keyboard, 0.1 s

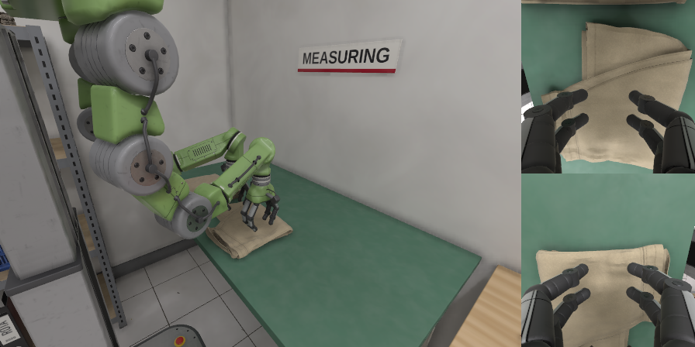R 2 481 718, -2 100 -1, -81 -2 -59, 50, tips 18 -33 147, 18 33 146, -18 33 147, -18 -33 146. L -99 483 854, -2 100 -2, 81 2 59, 53, tips 18 34 147, 18 -34 147, -18 -35 147, -18 34 147. Base. Camera 566, 0 39 92, 100 -1 0

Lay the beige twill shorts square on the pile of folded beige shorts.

R> d9 f1 w8 x3 thumb 0 -2 1 index 0 4 1 middle 0 5 1 ring 0 -5 1 L> d8 f1 w10 x10
